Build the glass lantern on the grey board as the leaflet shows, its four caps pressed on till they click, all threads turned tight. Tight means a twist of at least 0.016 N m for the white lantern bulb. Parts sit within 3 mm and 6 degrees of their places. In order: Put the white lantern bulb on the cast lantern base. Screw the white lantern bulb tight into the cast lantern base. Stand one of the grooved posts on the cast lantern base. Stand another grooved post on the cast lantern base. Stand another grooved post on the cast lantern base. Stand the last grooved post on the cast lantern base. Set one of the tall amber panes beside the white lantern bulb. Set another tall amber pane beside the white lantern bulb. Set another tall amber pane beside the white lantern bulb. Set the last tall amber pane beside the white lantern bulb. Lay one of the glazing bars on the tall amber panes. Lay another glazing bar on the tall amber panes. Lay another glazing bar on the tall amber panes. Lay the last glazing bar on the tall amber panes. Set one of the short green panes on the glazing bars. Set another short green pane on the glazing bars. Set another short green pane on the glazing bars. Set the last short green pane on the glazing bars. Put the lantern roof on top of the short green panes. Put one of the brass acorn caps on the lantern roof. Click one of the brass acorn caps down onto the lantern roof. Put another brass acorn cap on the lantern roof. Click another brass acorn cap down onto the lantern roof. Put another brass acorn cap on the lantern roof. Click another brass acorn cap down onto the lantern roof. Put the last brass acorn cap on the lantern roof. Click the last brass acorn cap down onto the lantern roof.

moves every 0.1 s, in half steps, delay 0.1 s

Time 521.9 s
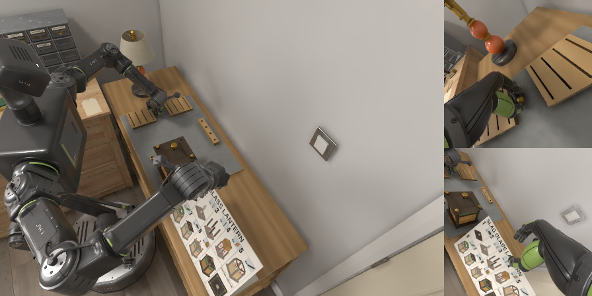C552 R501674351500600501551499586041t515519624i524575626m506575625r490541566l478539559e433650287 L431776524501600498549497413008t514467624i524442626m506444625r490460563l479461556e382686524

Lr500500498l501501498
Li498508498
hold
hold
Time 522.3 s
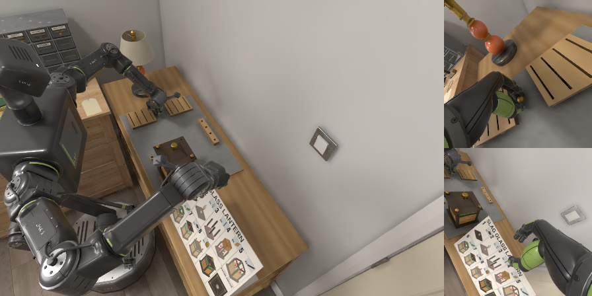C552 R501673351500600501551499586041t515519624i524575626m506575625r490541566l478539559e433650287 L431776524501600498549497413008t514467624i524442626m506444625r490460560l479461554e382686524

Lt502488497
Li499508497
hold
hold
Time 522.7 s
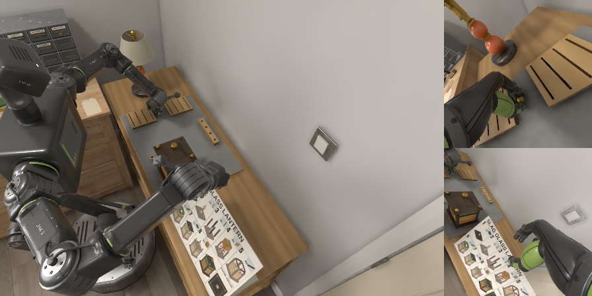C552 R501674351500600501551499586041t515519624i524575626m506575625r490541566l478539559e433650287 L431776524501600498549497413009t514467625i524442627m506444625r490460560l480462554e382686524

hold
hold
L498484499
L500464497500502500500
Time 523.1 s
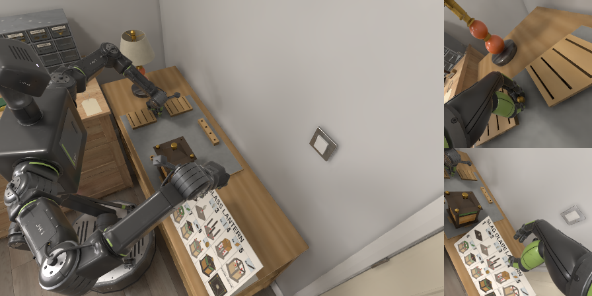C552 R501674351500600501551499586041t515519624i524575626m506575625r490541566l478539559e433650287 L431776524501600498549497413008t514467625i525443626m506444625r490460560l480462554e382686524

L503434493500506500500
L508412483500510500500
L514402470500518500500
L521402455500528500500
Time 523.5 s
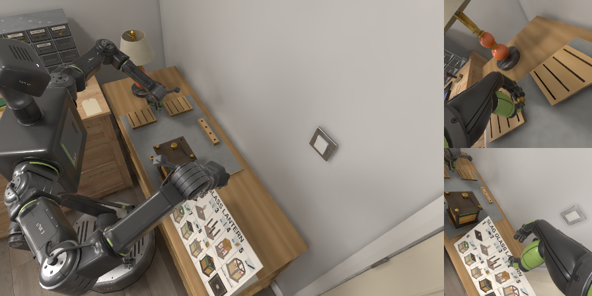C552 R501673351500600501551499586041t515519624i524575626m506575625r490541566l478539559e433650287 L432763522501600498545497411008t514467625i525442627m506444625r490460560l480462554e378682526

L528410443500536500500
L534418432500544500500e524476496
L538430423502550501500e536476493
L541438417502554501500e542482490
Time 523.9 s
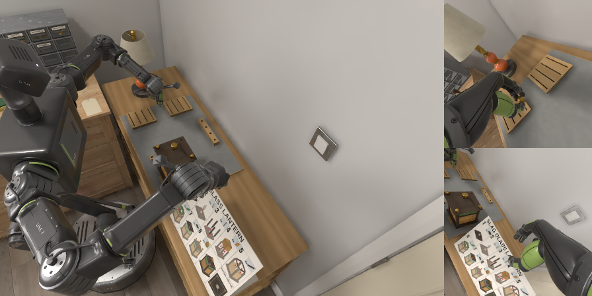C552 R501673351500600501551499586041t515519624i524575626m506575625r490541566l478539559e433650287 L438743510501600498519497402008t514467625i525442627m506444625r490460560l480462554e379677526

L544448413500558500500e545484485
L544454410501560498500e549484483
L545462408500562500500e553486478
L546468404500564500500e556486475
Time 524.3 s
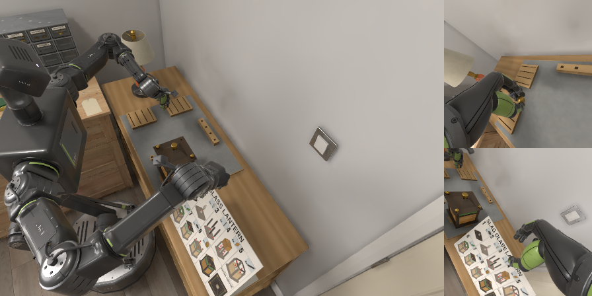C552 R501674351500600501551499586041t515519624i524575626m506575625r490541566l478539559e433650287 L447731491500600499476499403008t514467625i525442627m506444625r490460560l480462554e389673523

Re502502501 L546476404500562500500e554484474
L548482405500564500500e551486472
L546486404500566500500e547490471
L548488402498566499500
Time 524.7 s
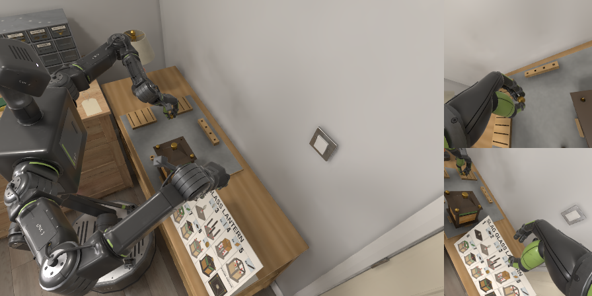C552 R501674351500600501551500586041t515519624i524575626m506575625r490541566l478539559e433650287 L458726470499600500432499426008t514467625i525442627m506444625r490460560l480462554e401670517

L544498410500560500500
L539504419500554500500
L528512443497538500500
L515514471497520500500
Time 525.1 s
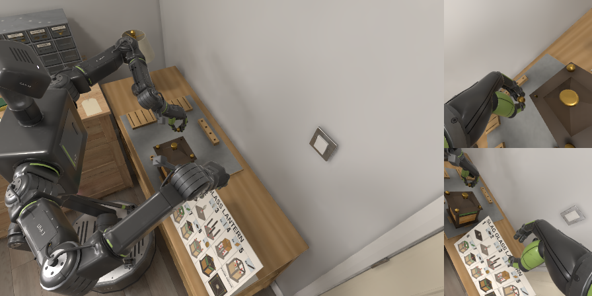C552 R501673351500600501551499586041t515519624i524575626m506575625r490541566l478539559e433650287 L468725450499600501406499465008t514467625i525442627m506444625r490460560l480462554e412669510

L505510491498508499500
hold
L496498502498500499500
hold
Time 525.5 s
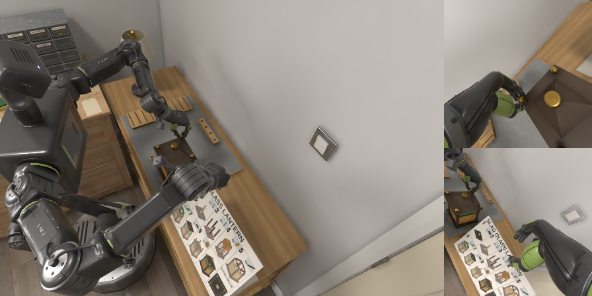C552 R501674351500600501551499586041t515519624i524575626m506575625r490541566l478539559e433650287 L470728445499600501403499474008t514467625i525442627m506444625r490460560l480462554e413671509

hold
hold
hold
L497498503
hold
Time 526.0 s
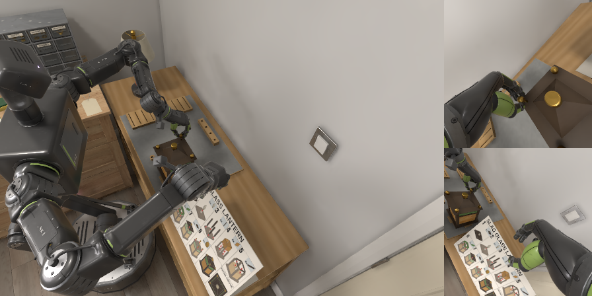C552 R501674351500600501551499586041t515519624i524575626m506575625r490541566l478539559e433650287 L470727446499600500403499474008t514467625i525442627m506444625r490460560l480462554e413671509

hold
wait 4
L497500500
L498502499
L497504497
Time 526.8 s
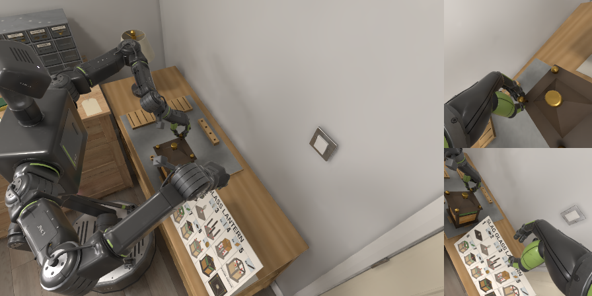C552 R501674351500600501551499586041t515519624i524575626m506575625r490541566l478539559e433650287 L470728446499600500403499474008t514467625i525442627m506444625r490460560l480462554e413671509

L498506496
L498504496
L497502497
L497502500
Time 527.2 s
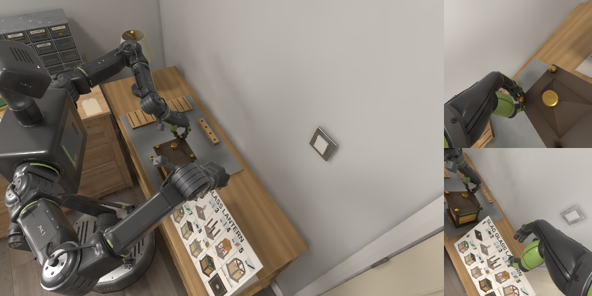C552 R501674351500600501551499586041t515519624i524575626m506575625r490541566l478539559e433650287 L470729445499600500403499474008t514467625i525442627m506444625r490460560l480462554e414672508

L496502502
L497504503
L499506502
L497506500
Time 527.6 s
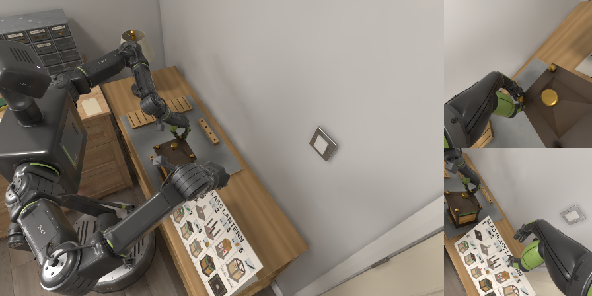C552 R501674351500600501551499586041t515519624i524575626m506575625r490541566l478539559e433650287 L470730445499600500403499474008t514467625i525442627m506444625r490460560l480462554e414672508

L497506500
L497506500
hold
L497498500
